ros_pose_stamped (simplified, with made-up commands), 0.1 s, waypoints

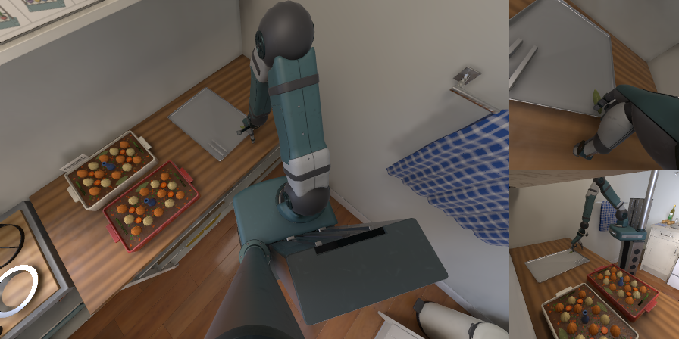R 474 58 27, -21 -2 -98, 97 10 -21, 49, tips 15 3 124, 15 91 125, 7 43 74. Base. Camera -6 159 790, 35 -9 -93, -25 -97 0
pose: {position: {x: 0.4740, y: 0.0578, z: 0.0275}, orientation: {x: -0.666, y: -0.739, z: 0.078, w: 0.070}}
gripper: {position: 0.0494}
thumb: {thumb_x: 0.0147, thumb_y: 0.0027, thumb_z: 0.1245}
index: {index_x: 0.0148, index_y: 0.0907, index_z: 0.1253}
middle: {middle_x: 0.0066, middle_y: 0.0435, middle_z: 0.0738}
base: {forward: 0.0000, left: 0.0000, turn_left: 0.000}

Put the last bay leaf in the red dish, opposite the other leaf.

pose: {position: {x: 0.4780, y: 0.0531, z: 0.0336}, orientation: {x: -0.670, y: -0.735, z: 0.078, w: 0.070}}
gripper: {position: 0.0443}
thumb: {thumb_x: 0.0153, thumb_y: 0.0066, thumb_z: 0.1210}
index: {index_x: 0.0154, index_y: 0.0834, index_z: 0.1148}
middle: {middle_x: 0.0066, middle_y: 0.0435, middle_z: 0.0739}
base: {forward: 0.0000, left: 0.0001, turn_left: 0.001}
